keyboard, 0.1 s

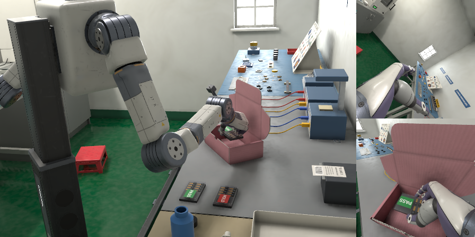R 164 585 1385, -20 83 52, 94 0 35, 33, tips 15 14 124, 15 79 125, 7 45 63, -10 43 56, -22 41 51. L -353 288 1820, 97 -1 24, 24 -8 -97, 96, tips 15 12 123, 21 -106 124, 4 -106 125, -13 -107 122, -28 -104 102. Base. Camera 657, -2 35 94, 100 6 0

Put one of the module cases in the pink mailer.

R> f12 x15
